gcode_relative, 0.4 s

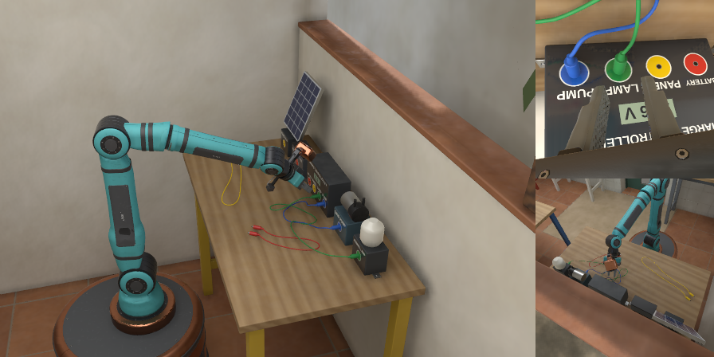R 714 -120 102, 67 13 -73, -19 98 0, 31. Camera -124 -1748 1248, 33 79 -52, 92 -39 0

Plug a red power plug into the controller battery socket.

G91 G1 X-22.5 Y-8.0 Z6.6 A-0.4 B1.9 C16.3 S31.5
